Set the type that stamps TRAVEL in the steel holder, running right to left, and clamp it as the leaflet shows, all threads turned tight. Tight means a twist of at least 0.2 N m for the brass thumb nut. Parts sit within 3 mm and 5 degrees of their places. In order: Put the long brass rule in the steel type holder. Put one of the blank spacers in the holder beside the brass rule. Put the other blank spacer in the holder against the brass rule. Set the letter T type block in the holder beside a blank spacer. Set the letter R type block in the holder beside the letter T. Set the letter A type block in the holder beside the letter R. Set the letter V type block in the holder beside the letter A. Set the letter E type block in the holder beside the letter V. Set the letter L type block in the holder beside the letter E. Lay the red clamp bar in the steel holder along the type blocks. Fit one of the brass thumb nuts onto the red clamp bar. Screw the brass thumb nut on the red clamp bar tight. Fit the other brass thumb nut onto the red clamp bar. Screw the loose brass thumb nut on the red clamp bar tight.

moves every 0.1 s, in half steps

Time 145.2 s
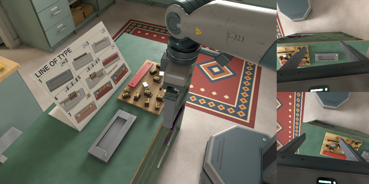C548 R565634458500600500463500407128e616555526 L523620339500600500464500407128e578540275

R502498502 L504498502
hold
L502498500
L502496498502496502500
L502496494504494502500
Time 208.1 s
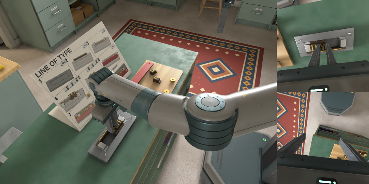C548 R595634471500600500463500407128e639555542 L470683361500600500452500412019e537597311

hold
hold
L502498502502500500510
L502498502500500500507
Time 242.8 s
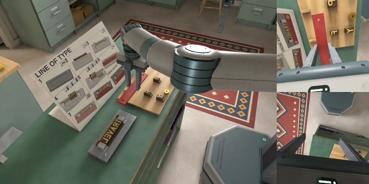C548 R595634471500600500463500407128e639555542 L490675407498600497588501452037e533586338

L463496343e514504384
L463498343502500498500e518506390
L463498345502500498500e524508394
L465498347504500498500e524512402
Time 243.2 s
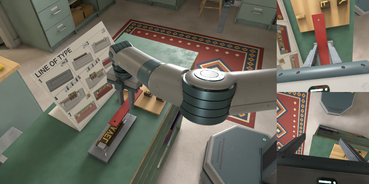C548 R595634471500600500463500407128e639555542 L483675381499600498588500452037e536587317

L467500355e524512416
L470506369e523512432
L478518402500500500500
L487528440
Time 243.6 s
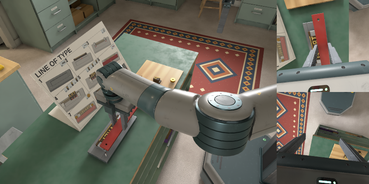C548 R595634470500600500463500407128e639555542 L477677358500600500588500452037e540589303

L495522472
L500510490
hold
hold
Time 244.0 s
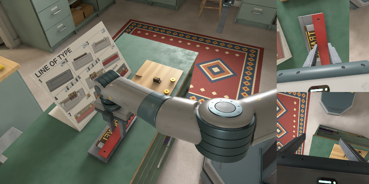C548 R595634471500600500463500407128e639555542 L476680354500600500588500452037e540590302

hold
hold
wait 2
L504496504
hold
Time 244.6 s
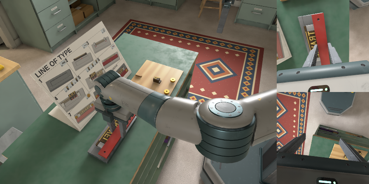C548 R595634471500600500463500407128e639555542 L476680354500600500588500452037e540590302

L504496504
hold
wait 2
L502498500
L502500500
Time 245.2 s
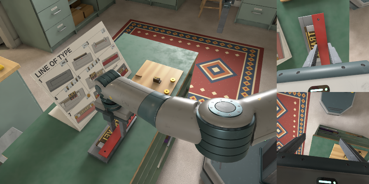C548 R595634471500600500463500407128e639555542 L476680355500600500588500452037e540590302

L502506500
L504508500
L504512500
L502512502
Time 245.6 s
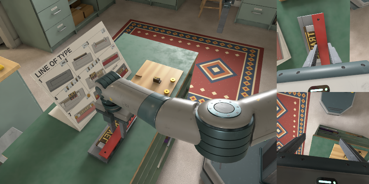C548 R595634471500600500463500407128e639555542 L476682355500600500588500452037e540591302

L502508502
hold
hold
hold
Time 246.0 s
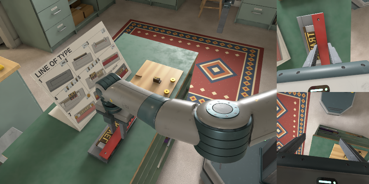C548 R595634471500600500463500407128e639555542 L476683355500600500588500452037e540592302

L504498500502500500510
L504498500502500500507
hold
L502498500
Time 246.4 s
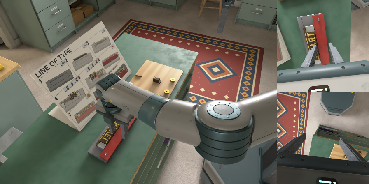C548 R595634471500600500463500407128e639555542 L476683355500600501588500452044e540592302

L502490500498500500489
L504474502
L512466514500502500500
L527470532500504500500
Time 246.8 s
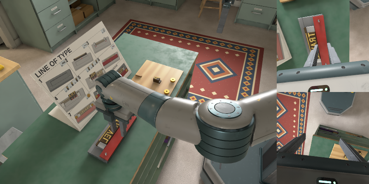C548 R595634471500600500463500407128e639555542 L477680356500600500587500451033e540591302

L549482559500506500500e496484514
L570492585500508500500e490484526
L586496606500510500500e489484534
L594498618500512500500e485490544
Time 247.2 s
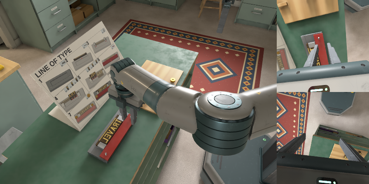C548 R595634471500600500463500407128e639555542 L488679370500600500585500447033e539588304

L598498622500512500500e481494556
L600498624500514500500e481492562
L600498622500514500500e479492574
L600498622502514498500e479494582
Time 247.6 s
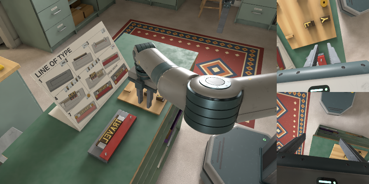C548 R595634471500600500463500407128e639555542 L505679391499600500580501441033e537586314

L600498622502512498500e482492588
L600498624502512498500
L598498624500512500500
L598498622500512500500
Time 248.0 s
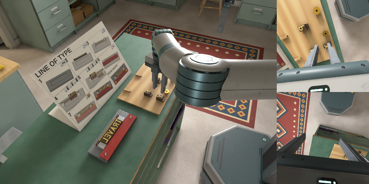C548 R595634471500600500463500407128e639555542 L521679412499600500576500435033e534585329

L596498618500512500500e494500614
L592500614502512500500e498504612
L580504597502510500500e502504598
L559512571502508498500
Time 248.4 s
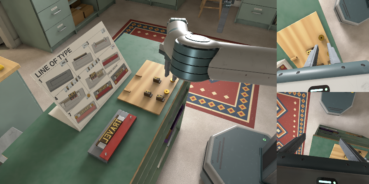C548 R595634471500600500463500407128e639555542 L536679430499600500572500430033e533584348

L537514541
hold
L508502506
hold
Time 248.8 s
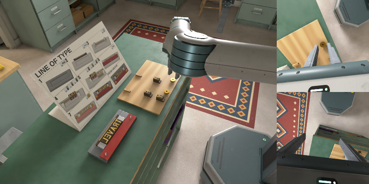C548 R595634471500600500463500407128e639555542 L539681434500600500571500429033e533586354

hold
hold
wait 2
L500500496
L500500494
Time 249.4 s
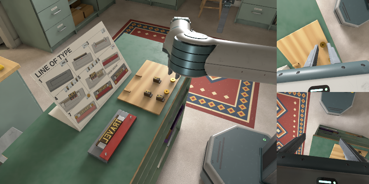C548 R595634471500600500463500407128e639555542 L539681434500600500571500429033e533586354

hold
L500498496
hold
hold
L502514500
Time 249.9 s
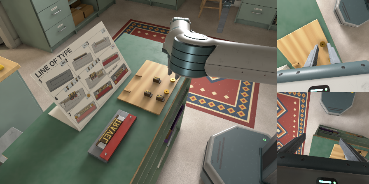C548 R595634471500600500463500407128e639555542 L539681434500600500571500429033e533586353

L500528500500500502500
L502542500
L500540500
L500528498
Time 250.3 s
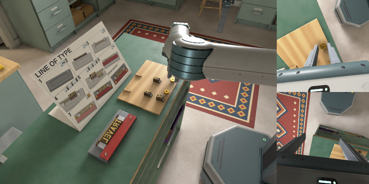C548 R595634471500600500463500407128e639555542 L539688434500600500571500429033e533590354

L502514498
L502504498500500500500
hold
L502498498500500500467
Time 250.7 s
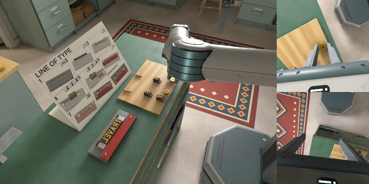C548 R595634471500600500463500407128e639555542 L539689434500600500571500429033e533591355

hold
hold
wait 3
L502478498
L500456496
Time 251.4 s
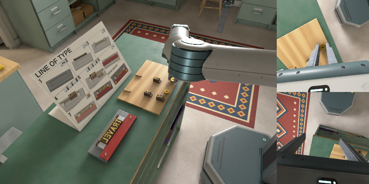C548 R595634471500600500463500407128e639555542 L539689434500600500571500429023e533591355

L494438490500496500500e502460486
L484436478500490500500
L463450455500480500500
L445470431500470500500
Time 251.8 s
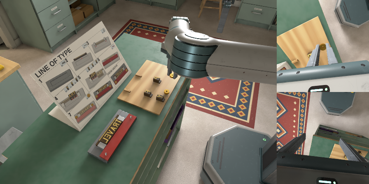C548 R595634471500600500463500407128e639555542 L536679431499600500574501433023e533584350

L424488407500460500500
L412496394500452500500e500502408
L404498386500448500500e504502406
L402498384500448500500e508502408
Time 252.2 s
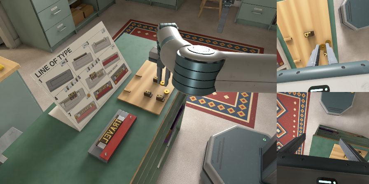C548 R595634471500600500463500407128e639555542 L522677415500600500589500454023e533584334

L402498384500448500500e510506414
L402498384500448500500e513508420
L402496384498448502500e513508430
L404498384498448502500e513510438
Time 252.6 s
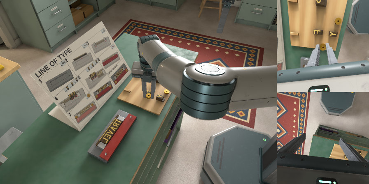C548 R595634471500600500463500407128e639555542 L505677396500600500599500483023e535585320

L410498392498450502500e511512450
L418502401500456502500e509514460
L437508425500466502500e506514476
L457512447500478502500e502514488
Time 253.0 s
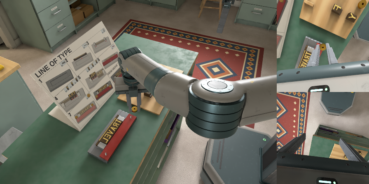C548 R595634471500600500463500407128e639555542 L490678379500600500600500510023e537586311

L479510472500488500500
hold
hold
hold
hold
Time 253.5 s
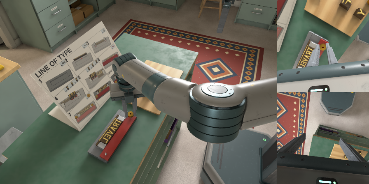C548 R595634471500600500463500407128e639555542 L488680375500600500599500515023e538588310

hold
L502498502
L504496504
hold
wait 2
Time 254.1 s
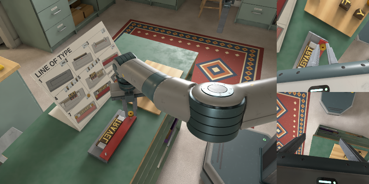C548 R595634471500600500463500407128e639555542 L488680376500600500599500515023e537587310

L502498500
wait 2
L502502500
L502504498
L502510498
L502512498
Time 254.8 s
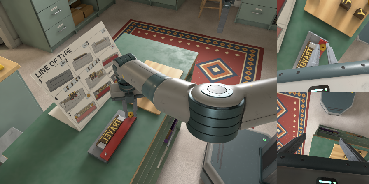C548 R595634471500600500463500407128e639555542 L488681376500600500599500515023e537588310

L502514500
L502512500
hold
hold
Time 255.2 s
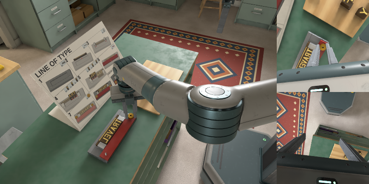C548 R595634471500600500463500407128e639555542 L488683375500600500599500515023e537589310

L502498500
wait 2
L502498500500532500500
L502498500500568500500e498504506
L502498500500604500500
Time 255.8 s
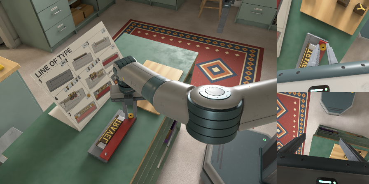C548 R595634471500600500463500407128e639555542 L488683375500600500600500500023e537590310

L502498500500626502500
L502498500500638502500e498512502
L502498500500644500500
L502498500500644500500e496508508
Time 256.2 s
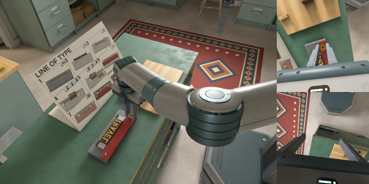C548 R595634471500600500463500407128e639555542 L488683375500600500572500431023e537591310

L502498502500644500500
L502498502500644500500
L502498502500646500500e498508506
L502498502500646500500
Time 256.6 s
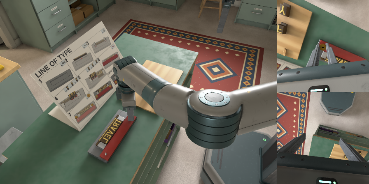C548 R595634471500600500463500407128e639555542 L488683375500600500496500400023e537593310

L502498502500646500500
L502498502500644500500e498508506
L502500502500644500500
L502500502502644500500
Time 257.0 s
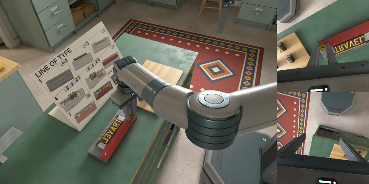C548 R595634471500600500463500407128e639555542 L488683375500600500429500429023e537593310

L502500502502646500500e500508502
L502500502502646500500
L502500502500646502500
L504500502500644502500e498506504
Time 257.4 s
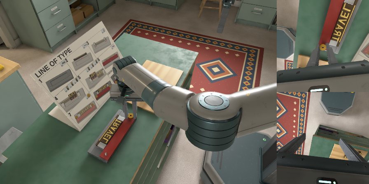C548 R595634471500600500463500407128e639556542 L488683375500600500401500517023e537595309

L504500502500644500500
L504500502500644500500
L504500502502646500500e500506502
L504500502502646500500
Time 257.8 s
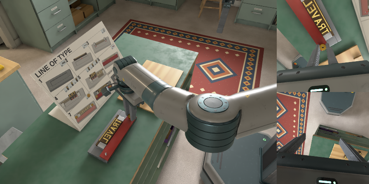C548 R595634471500600500463500407128e639555542 L488683375500600500447500585023e537595309

L504500502502646500500
L504500500500642500500e500506502
L504500500500632500500
L502500500500614500500
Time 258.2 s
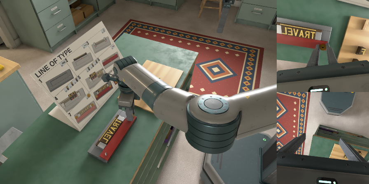C548 R595634471500600500463500407128e639555542 L488683375500600500518500598023e537596309

L502500500500578500500
hold
hold
hold
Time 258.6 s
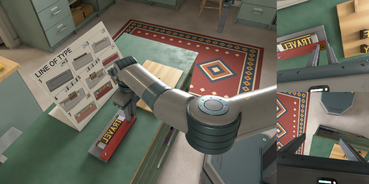C548 R595634471500600500463500407128e639555542 L488683375500600500558500582023e538597309

hold
L502500500500500500510
hold
L502498500500496500500
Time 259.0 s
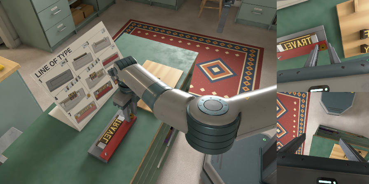C548 R595634471500600500463500407128e639556542 L488684376500600500558500582033e537597309

L504496500500470500500
L504496500500436500500e500496504
L502498500500400500500
L502498500500376500500e498492508
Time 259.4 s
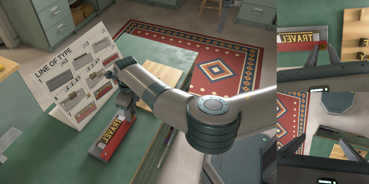C548 R595634471500600500463500407128e639555542 L488683375500600500531500595033e537596309

L502498500500362500500
L502496500500356500500
L502498500500356500500e500498504
L502498500500356500500
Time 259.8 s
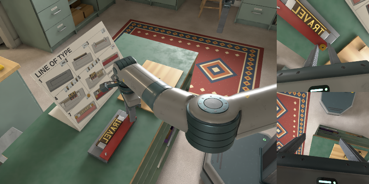C548 R595634471500600500463500407128e639555542 L488683376500600500461500592033e537596309

L502498500500356500500
L502496500500354500500e496496510
L502498500500354500500
L502498500500356500500
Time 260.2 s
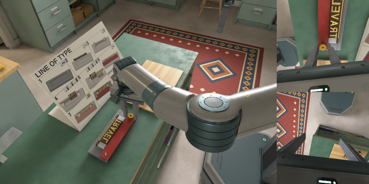C548 R595634471500600500463500407128e639555542 L488684375500600500402500522033e537595309

L502498500500356500500e498492508
L502498500500356500500
L502496500500354500500
L504496500500356500500
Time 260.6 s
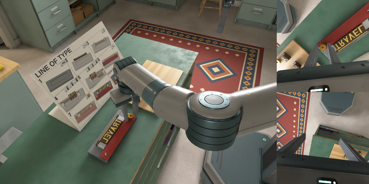C548 R595634471500600500463500407128e639555542 L488684376500600500419500441033e537594309

L504496500500356500500e496496510
L502498500500356498500
L502498500500354500500e496492512
L502498500500354500500
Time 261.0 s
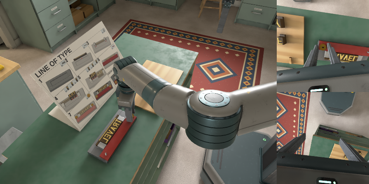C548 R595634471500600500463500407128e639555542 L488683376500600500480500402033e537593310

L502498500500356500500e498494508
L502498500500356500500
L502498500500356500500e498496508
L502498500500356500500
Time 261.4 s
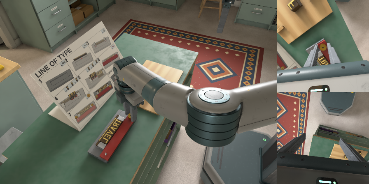C548 R595634471500600500463500407128e639555542 L488684376500600500568500427033e537592310

L502498500500356500500e498494508
L502498500500366500500
L502496500500382500500e498488510
L502496500500418500500
